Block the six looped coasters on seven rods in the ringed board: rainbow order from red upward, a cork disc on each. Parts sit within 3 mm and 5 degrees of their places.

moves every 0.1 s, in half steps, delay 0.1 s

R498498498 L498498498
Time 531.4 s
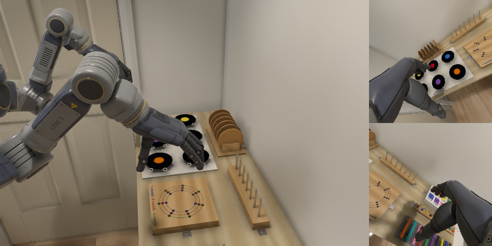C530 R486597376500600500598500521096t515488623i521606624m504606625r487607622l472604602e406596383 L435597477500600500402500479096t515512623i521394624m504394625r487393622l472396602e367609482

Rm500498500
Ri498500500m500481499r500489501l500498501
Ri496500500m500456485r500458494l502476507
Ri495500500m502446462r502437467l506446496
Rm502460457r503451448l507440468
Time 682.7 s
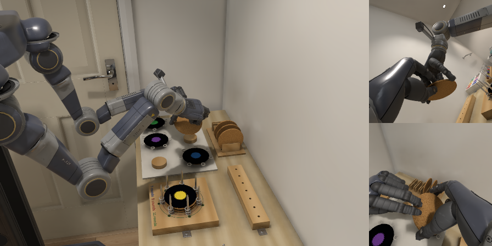C530 R496629478486585551595496532095t515492624i523601626m506602625r490541565l478539559e428638413 L490626484554539426494590543001t516462624i524446626m507446625r490458556l478458551e396646508

R498498498m500495501r500500497l501501497
Rt500506501r500500497
Rm500494500l500500498
Rt500507502r500501497l500501498
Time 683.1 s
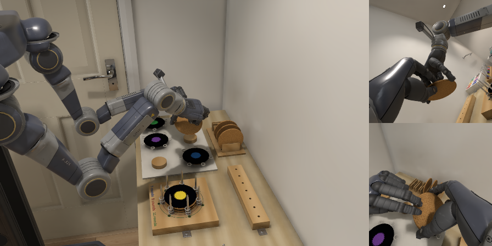C530 R496629478486585551595496532094t515492624i524601626m506602626r490541561l479540555e428638412 L490626484554539425494590543001t516462624i524446626m507446625r490458556l478458551e396646508

Lt502492498i499504499m499503499
Lt500497500i500501500m500501500
L496498498t500501500i500499500m500499500
Lt500502500i500498500m500498500
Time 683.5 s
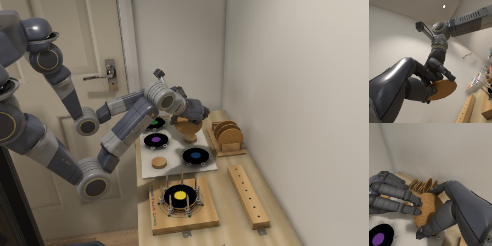C530 R496629478487585551595496532094t514492624i524601626m506602625r490541559l479541553e428638413 L490626484554539425494590543002t516462625i524445626m506445626r490458556l478458551e396647508

Lt500503499i500496499m500497499
Lt500504500i500495500m500496500
L498496500t500502500r500501502l500501501
L489490509t500506500i500493500m500493500r500503503l500500503
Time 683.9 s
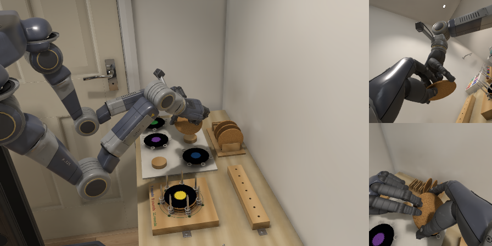C530 R496629478486585551595496532094t515492624i524601626m506602625r490541559l479541553e428638413 L490626484554539425494590543010t515466625i524441626m506442625r490458556l478458551e396647508

R498500496 L480484520t500502500i499497500m500496500r500501506l500501504
R495500484496504500500 L476482528t500506500i499494500m500493500r500501504l501503504
R493502469490508499500 L473484530502500502500t500503500i500498500m500497500r500500503l501502504
R490508451482512498500 L478492524503492508500t500506500i500495500m500495500r500500502l501501504
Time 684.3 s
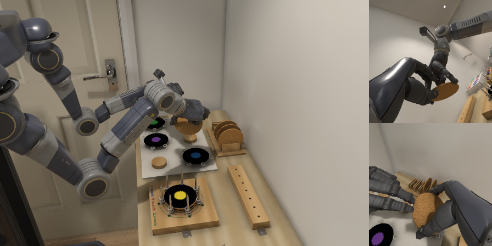C530 R496629476488586550595496530094t515492624i524601626m506602625r490541559l479541553e427639412 L486623489554539426494590543021t515471625i524435626m506435625r490460562l478461556e394647509

R490512435476518500500 L484500519505484516500t500503500i500498500m500498500r500500502
R488510425472520500500 L484504521506480521500t500505500i500495500m500495500r500500502
R487510423472520500500 L480508526508478523500t500502500i500498500m500498500r500500502
R486514425472520500500 L477512532508476525500t500506500i500494500m500494500r500500502
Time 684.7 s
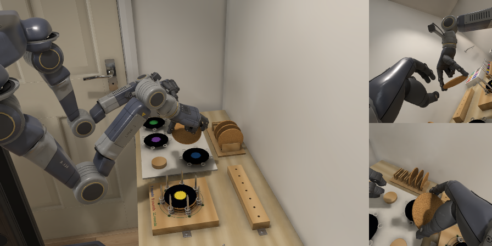C530 R494632461494594534598500518094t515492624i524601626m506602625r490541559l479541553e425640409 L482624495557550434477586545031t515476625i524430626m506430625r490460564l479461559e389648506

R488514425470520499500 L477512532508476525500t500503500i500498500m500498500
R488512425470518499500 L479512530508476525500t500506500i500494500m500494500
R488514427472518498500 L479512530508476527500t500502500i500498500m500498500
R491512441474518498500 L479512532508476525500t500506500i500494500m500494500
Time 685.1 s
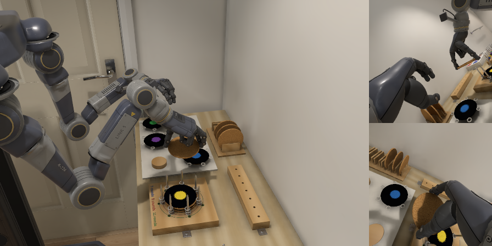C530 R492635444499599514600501502094t515492624i524601626m506602625r490541559l479541553e423642405 L478627503557564448453577543041t515481625i524425626m507425625r490460566l479461559e384649502

R492512455476516500500 L479510532508476525500t500503500i500498500m500498500
R493514459486510501500 L481510531508476525500t500506500i500494500m500494500
R494518455 L481512531508476525500t500503500i500498500m500498500
R494522453 L481514531510476525500t500506500i500494500m500494500
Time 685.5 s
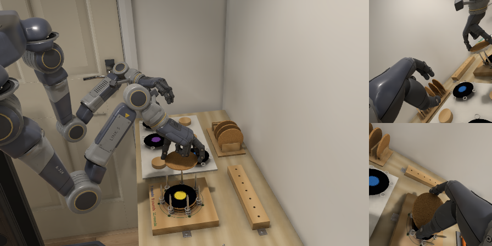C530 R491639433500600500600500492094t515492624i524601626m506602625r490541559l479541553e420644403 L474631511551577462431563536051t515486625i524420626m507420625r490460566l479461559e383650501

R494524457 L481512531510476525500t500503500i500497500m500497500
R495524463 L481512531508476525500t500505500i500494500m500494500
R496520472 L481512533508478527500i500497500m500497500
R497510484 L481512533508476527500t500506500i500495500m500495500
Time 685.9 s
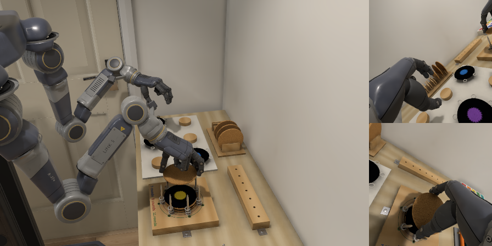C530 R490644424500600501600501493094t515492624i524601626m506602625r490541559l479541553e414647398 L469634519541588476415546525062t515491625i524415626m507415625r490460566l479461559e383650502

L481514533508476525500i500496500m500496500
R498500498 L483514531510478525500t500505500i500495500m500495500
L483512531510476525500t500505500i500495500m500495500e506496521
L483512531508476525500t500505500i500496500m500495500
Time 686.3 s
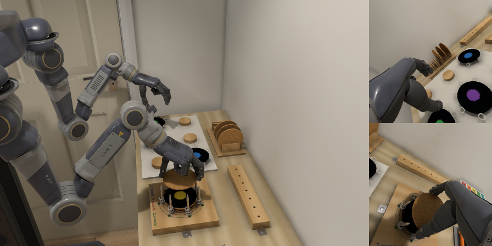C530 R490645423500600500600500492094t515492624i524601626m506602625r490541559l479541553e414647398 L465638526526596488404527511073t515497625i524409626m507409625r490460566l479461559e385649505

L483514529508476525500t500505500i500495500m500495500
L488514521508476525500
L490512517508478525500t501504500i500496500m500496500
L490516517506482521500
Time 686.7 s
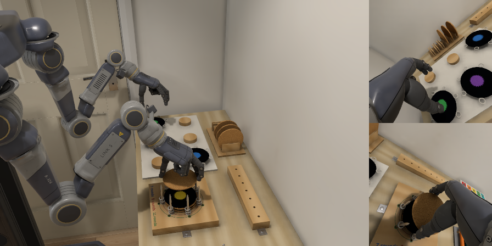C530 R490645423500600500600500492094t515492624i524601626m506602625r490541559l479541553e414647398 L462641533508600497401508494085t515503625i524403626m507404626r490460566l479461559e388648509

L490522517505488512500t500505500i500496500m500495500
L489534515503494506500
L489546515t500504499i500496499m500495500
L491552509
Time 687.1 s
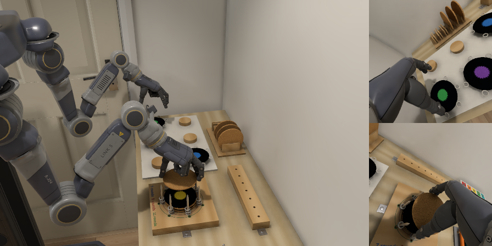C530 R490645423500600500600500493094t515492624i524601626m506602625r490541559l479541553e414647398 L459648537499600500401499486095t515508624i524398626m507398626r490460566l479461559e385649506

L496552502t500504499i500496499m500496500
L498544500
L498534500
L498520498
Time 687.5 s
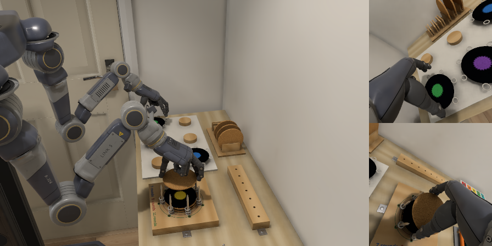C530 R490645423500600500600500493094t515492624i524601626m506602625r490541559l479541553e414647398 L459658538499600500401499486096t515512623i524395624m507394626r490460566l479461559e381650500

hold
hold
hold
hold
R498508500498500498500 L498502500501500494500
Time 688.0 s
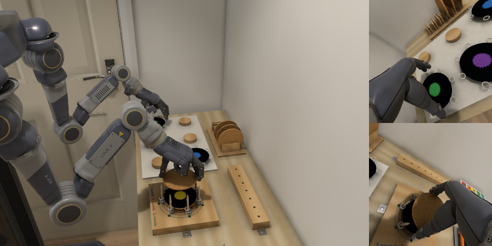C530 R490645423500600500600500493094t515492624i524601626m506602625r490541559l479541553e414647398 L459660538500600500401500486096t515512623i524394624m507394626r490460566l479461559e380650499

R498520500 L496506500501498488500
R498526498 L492510499501498484500
R498530498 L492512501503498484500
R498538498 L494518499503500490500
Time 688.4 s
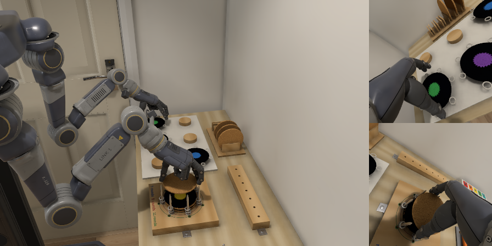C530 R490651423500600500600500492094t515492624i524601626m506602625r490541559l479541553e410648396 L458662538510599501402510485096t515512623i524394624m507394626r490460566l479461559e375650492

R498544498 L498524500
R500540498 L504516500
R500530500t500505501i501500500m500496501 L510506501500500502500
R498518500t500502500i501500500m500499500 L510502501499500508500
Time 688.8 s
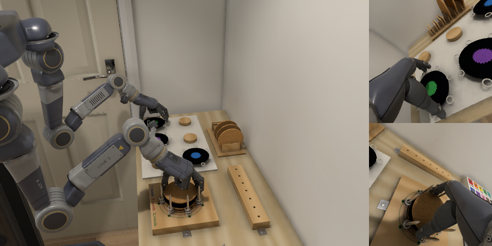C530 R490659423500600500600500492094t515492624i524601626m506602625r490541559l479541553e405649394 L459666538511599502402511485096t515512623i524394624m507394626r490460566l479461559e375650491

R498508500t500499500i500501500m500501500 L506504499497500512500
Rt500498500i499502500m500502500 L504504498497500514500
Rt500497499m500503500 L502504500499500512500t500494501i500507501m499504499
R502498498 L496500500i500508501m499505499
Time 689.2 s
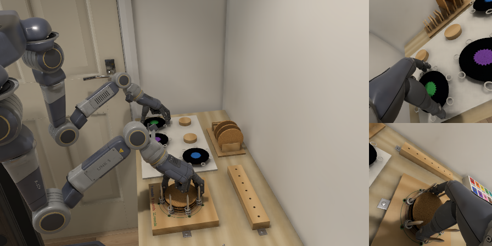C530 R490660423500600500600500493096t515489623i523602625m506605625r490541559l479541553e404649394 L460667538501600500401501485096t515512623i524396625m507395625r490460566l479461559e378650496

R504498498i500502500r500500502l500499502 L494498497500500502500t500493502i500507501m500505500
Rt500499500i500502499r500498503l500499504 Lt500499501i500501500m500501500
Rr500498504l500499504 Lt500495502i499502501m500503501r500500499
Ri500502499l501499504 Lt500493502i499503501m500504501r500500497l500500498
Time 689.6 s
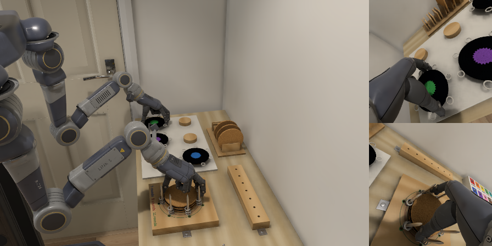C530 R491660423500600500600500492096t515488623i523601626m506606625r490540562l478540557e405649394 L460667538500600500401500485095t515509624i524401625m506397625r490460566l479461559e378650496

Rr500500502
Rr500500502 Lr500500497l501500497
Lr500500497
Rr500501501 Lr500500497l501499498
